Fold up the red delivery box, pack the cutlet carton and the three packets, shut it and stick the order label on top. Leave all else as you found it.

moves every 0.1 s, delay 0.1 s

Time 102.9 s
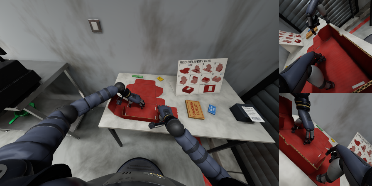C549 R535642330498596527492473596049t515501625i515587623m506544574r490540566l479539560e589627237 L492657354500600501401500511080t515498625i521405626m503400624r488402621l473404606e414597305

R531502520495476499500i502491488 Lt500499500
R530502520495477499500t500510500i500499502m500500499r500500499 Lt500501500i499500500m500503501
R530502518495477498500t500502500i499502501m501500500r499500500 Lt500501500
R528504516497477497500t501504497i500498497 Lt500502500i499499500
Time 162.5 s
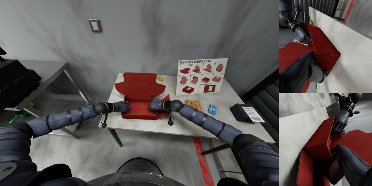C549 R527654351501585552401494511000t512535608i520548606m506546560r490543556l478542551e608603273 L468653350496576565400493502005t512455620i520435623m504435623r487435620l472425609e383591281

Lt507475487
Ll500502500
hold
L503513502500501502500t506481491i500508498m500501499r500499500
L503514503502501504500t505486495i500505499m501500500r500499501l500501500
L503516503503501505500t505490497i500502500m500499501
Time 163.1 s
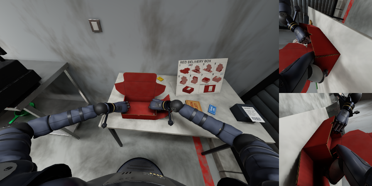C549 R527654351501585552401494511000t512535608i520548606m506546560r490543556l478542551e608603273 L469653350495574567400491502005t512456620i520436623m504435623r487435621l472428609e383591281

L502518504503500504500t504492497i500501500m500498501
L501520504503500503500t504492497i500499500r500498500l500501500
L500520503t503492497m500498500
L499520503t503492498i500498501
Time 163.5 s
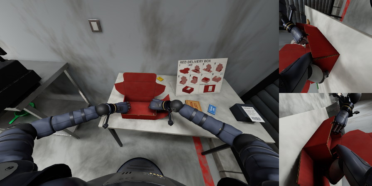C549 R527654352501585552401494511000t512535608i520548606m506546560r490543556l478542551e608603274 L469654351492573568401487502011t513461622i520435624m504433624r487434621l472428609e384594281

Lt503492498r500501500
Lm500499500l500501500
L497517503504501501500t503492497
Li500499500
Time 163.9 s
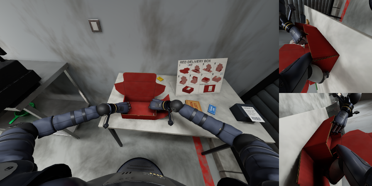C549 R527654351501585552401494511000t512535608i520548606m506546560r490543556l478542551e608603273 L469655351492573567401487502015t513463623i520434625m504432624r487434621l472429609e384594282

Lt503492498r500499500l500501500
hold
hold
Ll500501500
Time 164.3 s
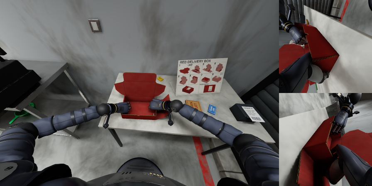C549 R527654351501585552401494511000t512535608i520548606m506546560r490543556l478542551e608603273 L469655351491573567401486502016t513463623i520432625m504432624r487433621l472430609e385594282

Lt504483494i500505499m500502500r500502500l500502500
L497515503t506471486i500512496m500506498r500503499
L497514503t506467483i500514496m500507498
Lt506467482i500513495m500507498r501504499l501503499
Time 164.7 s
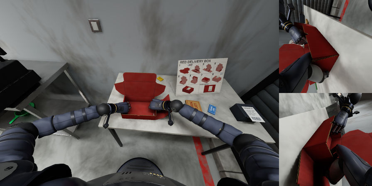C549 R526654351501586552401494511000t512535608i520548606m506546560r490543556l478542551e608603273 L469655351491573567401486502010t514461623i521436624m504436623r487436621l472432610e385594282

hold
Lt506468483
Li499511496r500501500
hold
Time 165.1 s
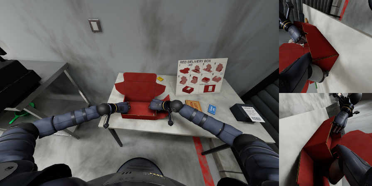C549 R527654351501586552401494511000t512535608i520548606m506546560r490543556l478542551e608603273 L469655351489573567401485501005t514459622i521438623m504438623r488439620l473434609e385594282

Lr500499500
Li500510497r500499501
hold
L499515502505503499500t505475488i500506498m501500500
L499516502507503500500t504482492i500503499m500498501r499498500
L499518503507503500500t503486494i500501500m500497501r499497500l500499501
